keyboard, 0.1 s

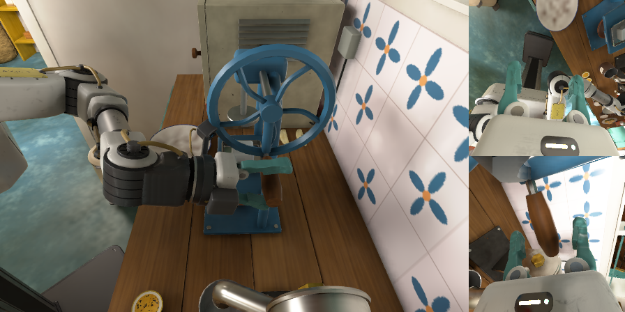R 55 295 246, 95 28 14, 28 -96 1, 72. L -271 111 633, 0 100 0, 70 0 -72, 72. Camera 605, 0 69 72, 100 0 0

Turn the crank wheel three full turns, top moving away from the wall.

R> d11 f3 w2 x40
